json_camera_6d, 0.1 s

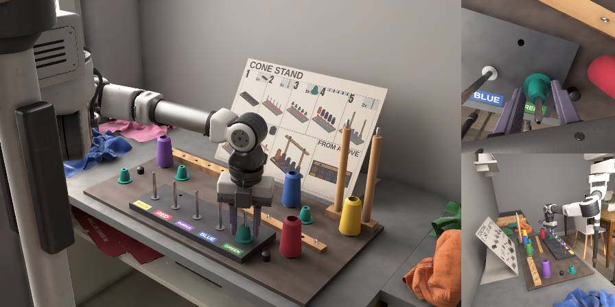R 30 161 1127, -1 90 43, 99 8 -15, 36. Base. Camera 687, 1 -90 -43
{"arm": {"position": [0.030, 0.161, 1.127], "rotation": [0.168, -0.419, 0.892, 0.986, 0.080, -0.148], "gripper": 0.036}, "base": [0.000, 0.000, 0.000]}

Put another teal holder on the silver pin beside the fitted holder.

{"arm": {"position": [0.030, 0.141, 1.118], "rotation": [0.168, -0.420, 0.892, 0.986, 0.079, -0.148], "gripper": 0.036}, "base": [0.000, 0.000, 0.000]}
